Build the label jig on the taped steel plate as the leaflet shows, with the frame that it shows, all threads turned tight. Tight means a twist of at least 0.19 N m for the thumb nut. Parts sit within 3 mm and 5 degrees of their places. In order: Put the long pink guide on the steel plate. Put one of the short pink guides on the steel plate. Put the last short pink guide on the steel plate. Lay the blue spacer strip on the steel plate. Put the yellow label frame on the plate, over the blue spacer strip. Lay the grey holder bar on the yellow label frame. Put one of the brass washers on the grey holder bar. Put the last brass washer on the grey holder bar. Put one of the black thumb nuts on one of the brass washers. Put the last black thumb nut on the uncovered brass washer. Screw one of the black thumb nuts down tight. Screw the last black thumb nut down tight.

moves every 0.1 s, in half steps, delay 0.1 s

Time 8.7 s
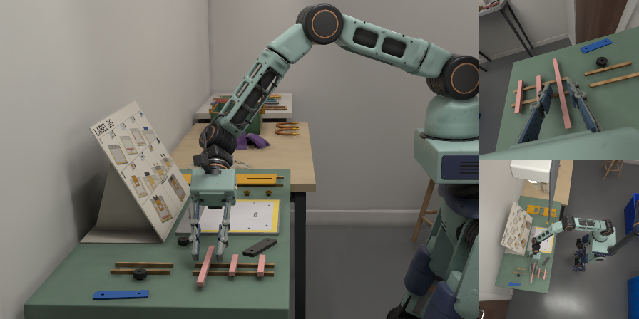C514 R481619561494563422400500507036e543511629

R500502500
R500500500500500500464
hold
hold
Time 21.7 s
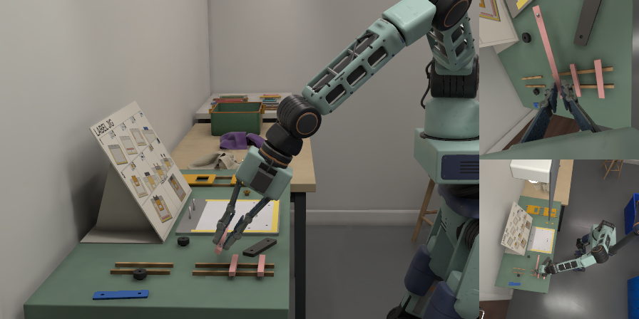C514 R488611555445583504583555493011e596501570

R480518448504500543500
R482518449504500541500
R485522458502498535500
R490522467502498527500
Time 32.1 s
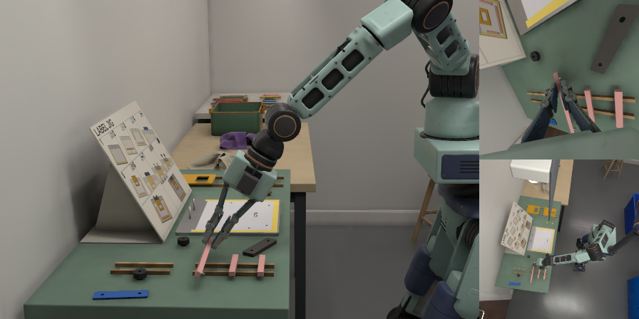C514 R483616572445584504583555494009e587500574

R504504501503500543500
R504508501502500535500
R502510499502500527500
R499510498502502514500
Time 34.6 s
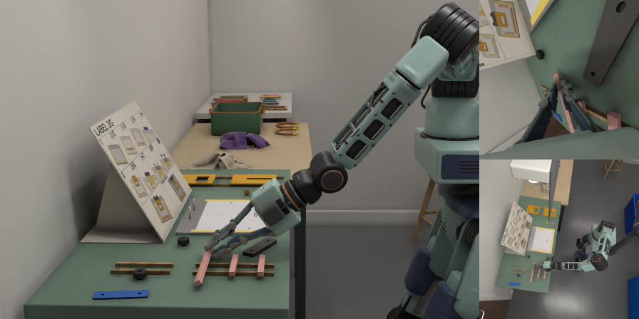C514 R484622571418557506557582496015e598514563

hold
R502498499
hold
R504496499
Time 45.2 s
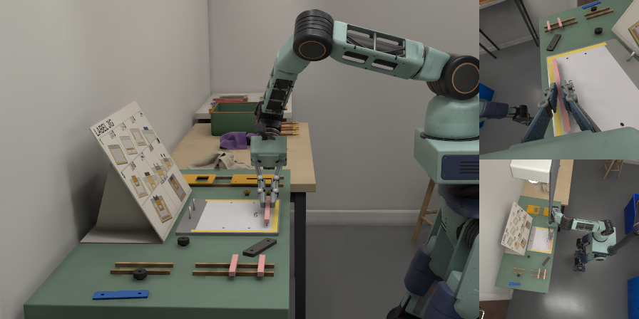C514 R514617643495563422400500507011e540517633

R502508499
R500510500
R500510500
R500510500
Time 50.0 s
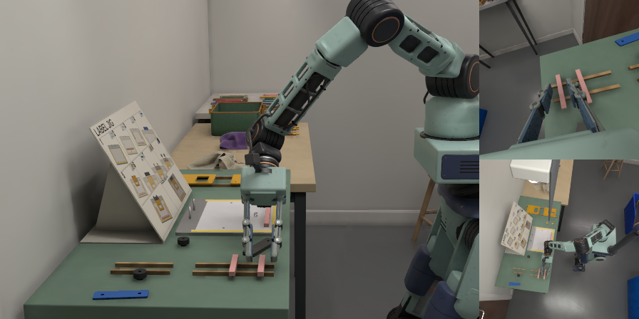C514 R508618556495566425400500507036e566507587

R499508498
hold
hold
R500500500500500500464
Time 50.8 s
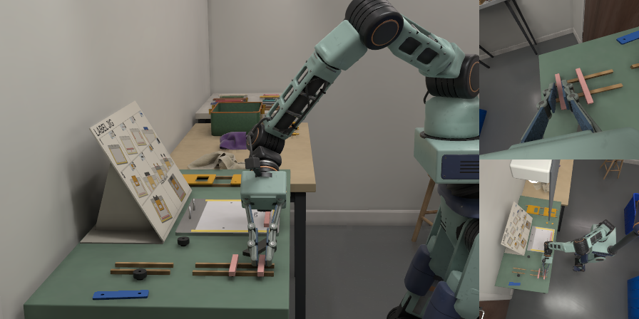C514 R508620555494566425400500508011e566508586

hold
R500498500
R500488500
R500478500e510488497
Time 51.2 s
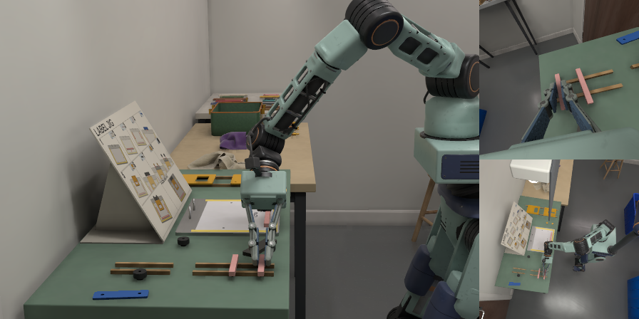C514 R508620555494566425400500508011e566508586

R500464500e516478497
R502456499
R500458500
R500470500
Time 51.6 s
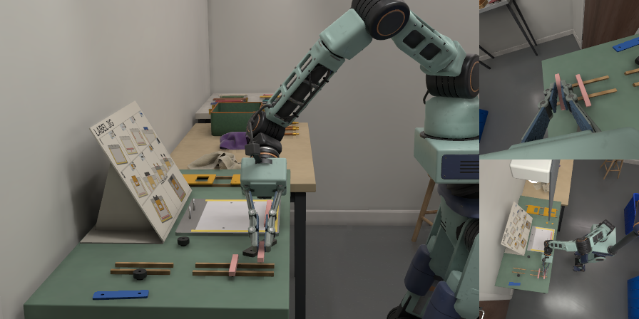C514 R508611555494566425400500508011e569503586

R500484500
hold
R500500500498500501500
hold
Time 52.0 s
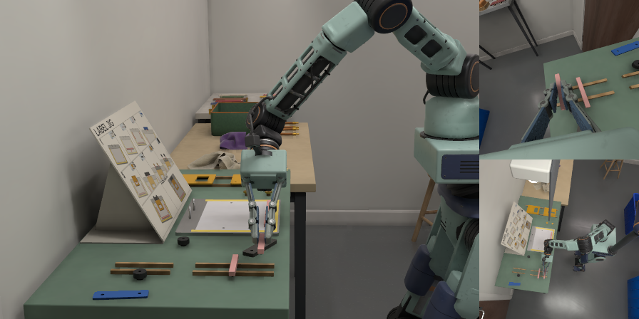C514 R508608555494566425400500508011e570500587

hold
R498498509500506500500
R496496520500516500500
R491494538500530500500
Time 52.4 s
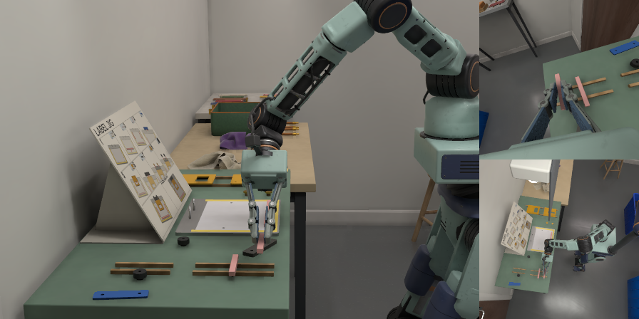C514 R507608557492565425401500511011e570500587

R487494554500542500500
R487492567500552500500e528468502
R486492571502556499500e532470496
R486494571502556499500
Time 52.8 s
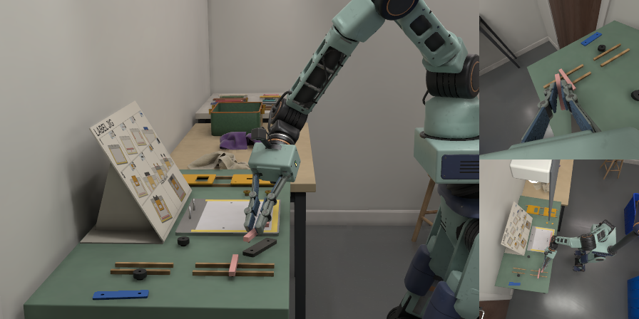C514 R505607569467565432410500543011e574494589

R486498571500556500500
R486502571500556500500
R484502572500556500500
R486506571500556500500
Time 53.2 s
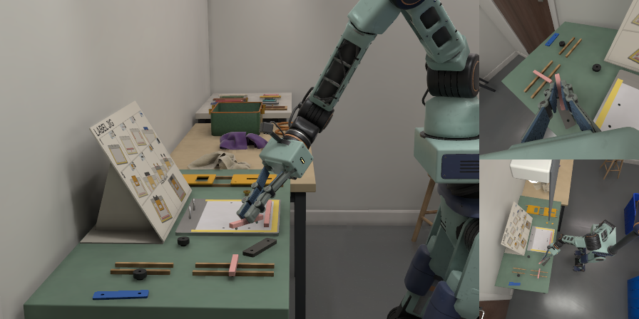C514 R502607584442565451435500576011e580489588

R487508573500558500500
R487512573502556499500
R487514573502556499500
R488518571500556500500
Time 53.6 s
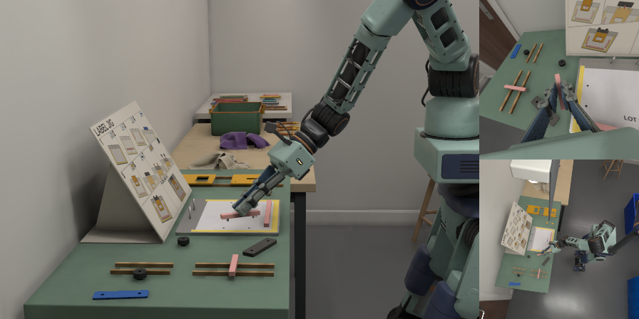C514 R498609601428566479473500596011e585489584

R489520562501550502500
R492526544501536502500
R494530527500524500500
R496524514500512500500
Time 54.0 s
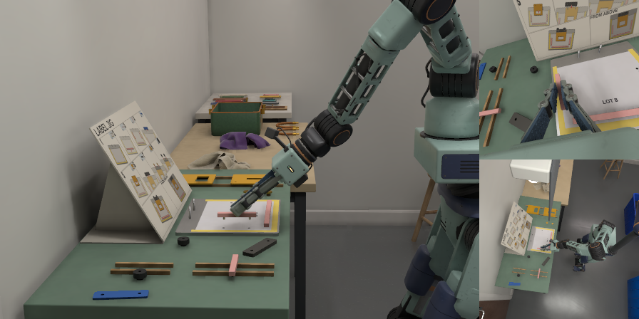C514 R497614613425565503505500600011e588496576

R499516504
hold
R499502498
hold
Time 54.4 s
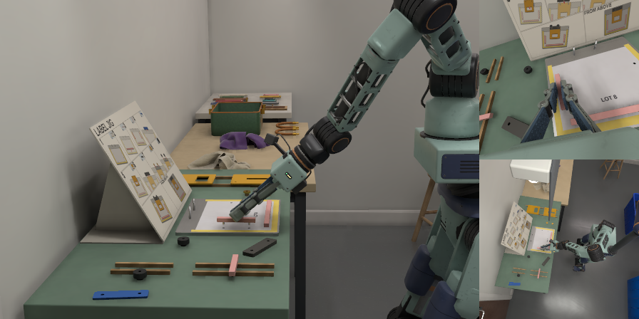C514 R496617614425566506508500600011e587500574

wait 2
R501504502
R501506502
R501510502
R501510502
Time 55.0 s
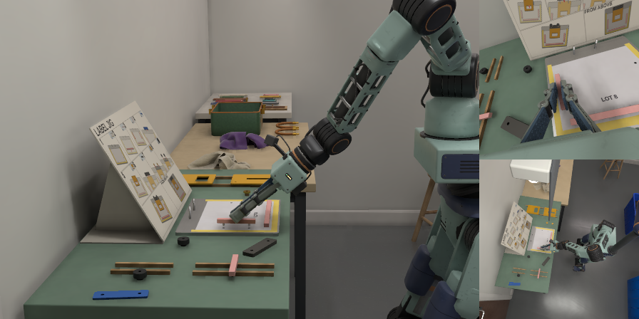C514 R496617614425566506508500600011e587501574

R500510500
R500510500
R500512500
R500510500
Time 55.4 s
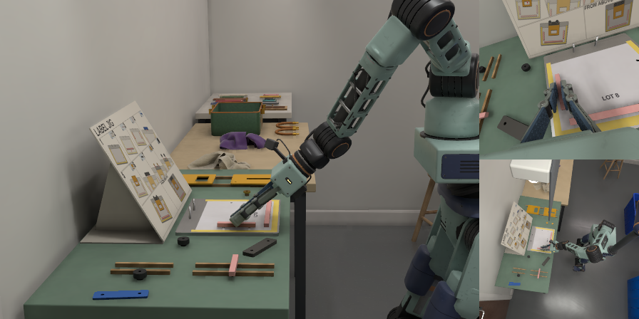C514 R496620614425566506508500600011e586503573

R500506500
hold
R500500500
hold
hold
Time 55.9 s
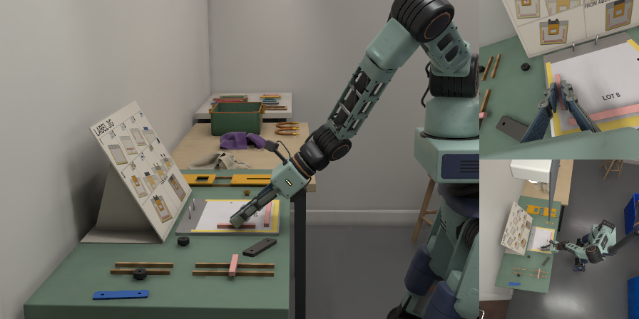C514 R496620614425565506508500600011e586504572

hold
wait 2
R500500500500500500516
hold
hold
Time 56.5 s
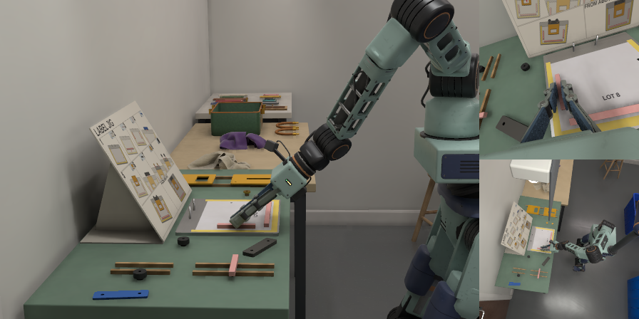C514 R496620614425565506508500600013e586504572

hold
hold
hold
R502494499
R506486498500498500500
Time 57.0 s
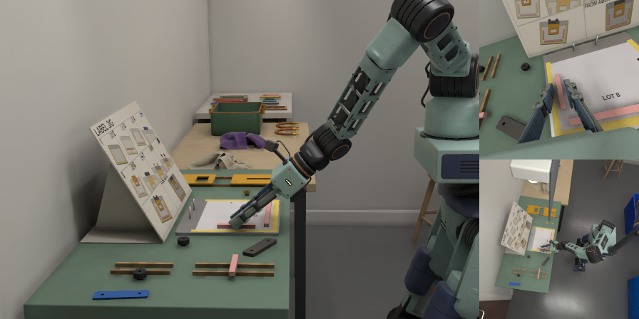C514 R496620614425565506508500600027e586504572

R510474497500496500500
R510466493500494500500
R506464477500482500500
R501470462500468500500
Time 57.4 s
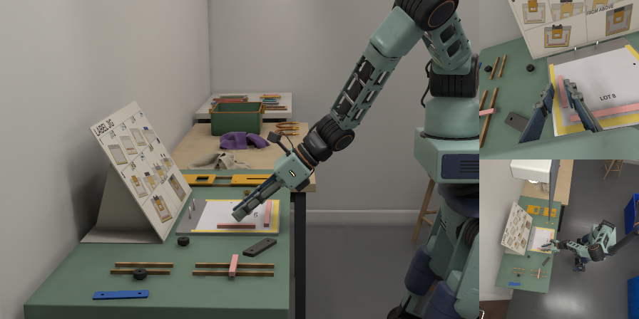C514 R498614613424565503504500600027e588499574

R498480451500458500500
R495484441501452502500
R493486435501448502500
R492490438500446500500
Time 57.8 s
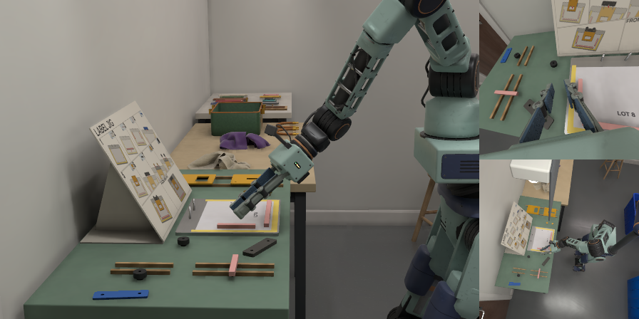C514 R498610601427565479471500596027e586493580

R492492440500446500500
R494492437498446501500
R495494437498446501500
R494498437498448501500
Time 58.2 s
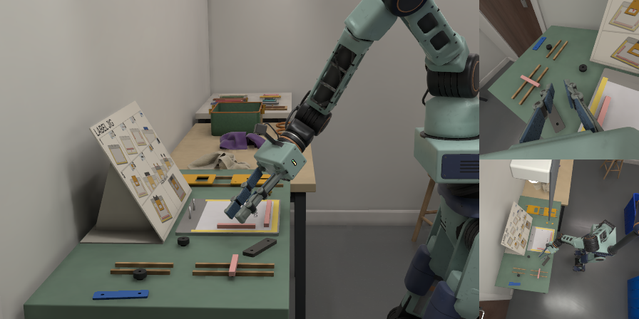C514 R496608587441564451436500577027e578492586

R494500437498446501500
R495500437498446501509
R496502439500448500500
R497504440500448500500
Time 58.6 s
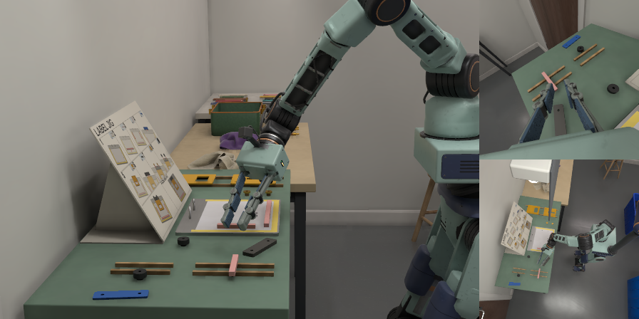C514 R495607574465564431411500546029e570496590

R495504443498450501500
R497506449498456501500
R499504463498470501500
R500502479498482501500
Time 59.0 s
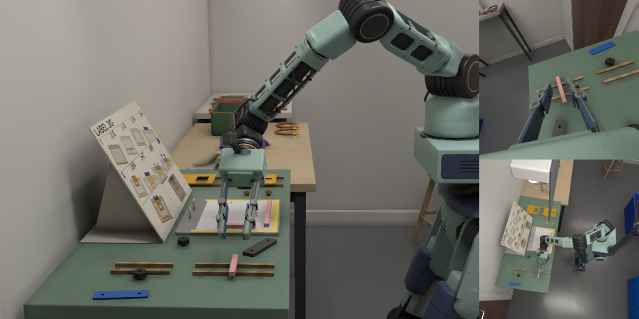C514 R494609562491563423401500512036e563505592

R500500492
R499500498500498500500
hold
hold
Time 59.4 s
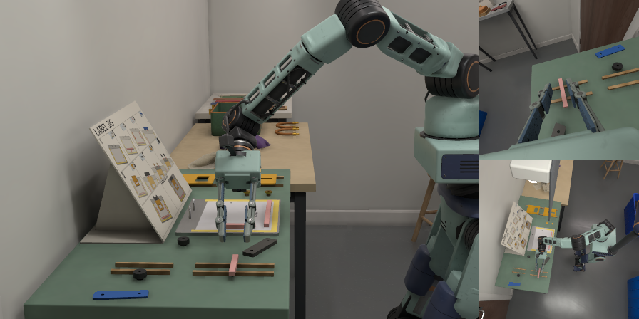C514 R494609560495563423400500507036e561507592

R499508496
R498520494e497520490
R498530492
R498536488500502500500
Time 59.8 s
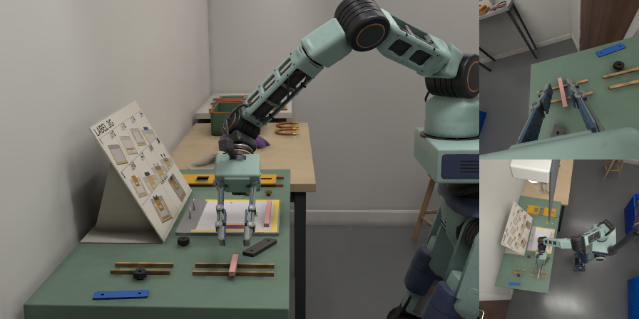C514 R494612560495563423400500507036e560509592

R498534488
R499530490
R500522492
R500514494
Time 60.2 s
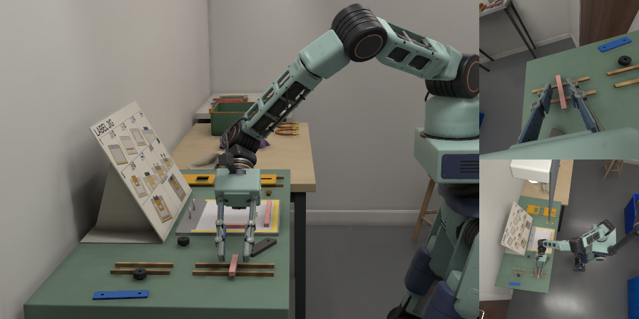C514 R494618557494563423400500508036e559514590

R499506498
hold
R500500500500500500464
R500500500
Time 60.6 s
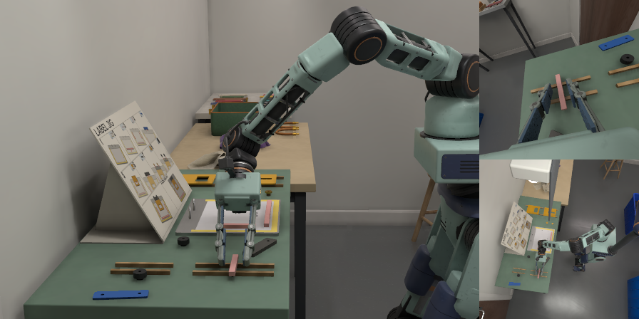C514 R494620556494563423400500508036e559516590

hold
hold
hold
hold
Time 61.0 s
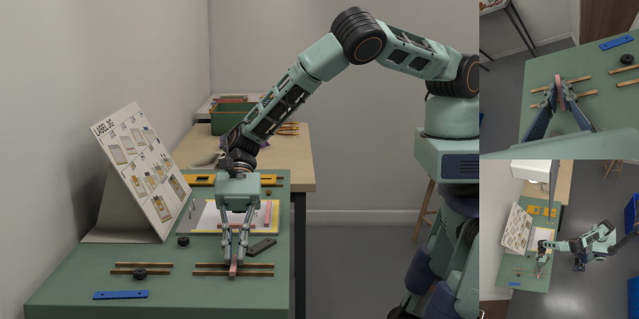C514 R494620556494563423400500508011e559516590

R500498500
R500490500
R500478500
R500464500
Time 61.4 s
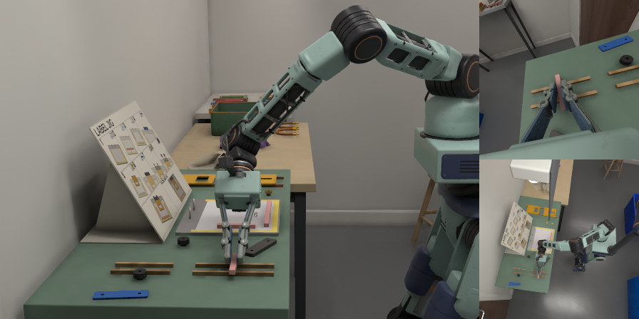C514 R494618556494563423400500508011e559515590

R500454500
R500458500
R500470500
R500486500
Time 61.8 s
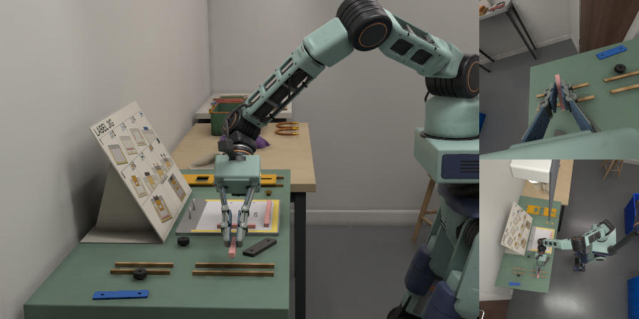C514 R494610557494563423400500508011e561509591

hold
hold
hold
R500498515501506502500
R502498533501514502500
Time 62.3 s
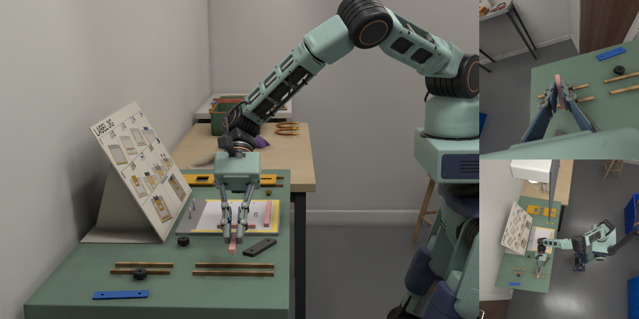C514 R494609557494563423400500508011e562508591

R503494564500526500500e510474505
R504494591499538498500e514466511
R505494605500544500500e512462517
R506496615500548500500e510464518
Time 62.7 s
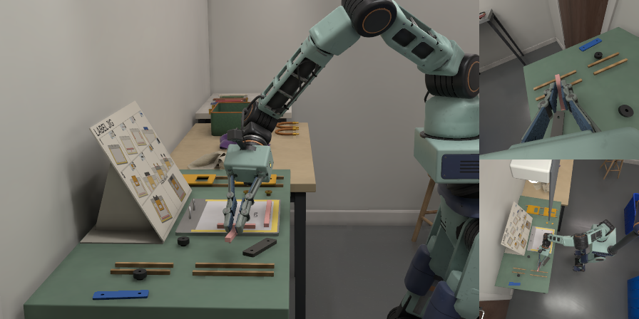C514 R495607572476563426405500531011e564502592

R506496617500548500500e506470519
R506498617499548498500e504476520
R506500615501548498500e501482518
R506502615502548499500e498486515
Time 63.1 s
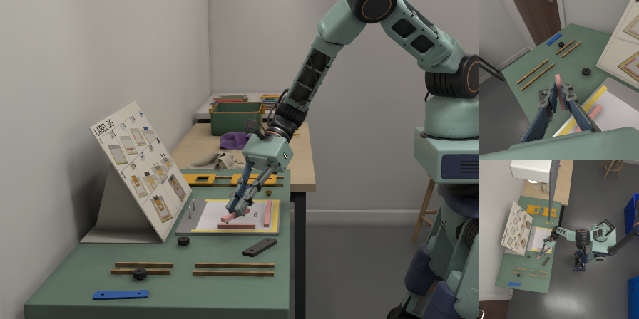C514 R496607598451563439422500563011e565495597

R506504617500548500500e493492517
R506506617500548500500e490500516
R507508619500550500500
R509510619500550500500
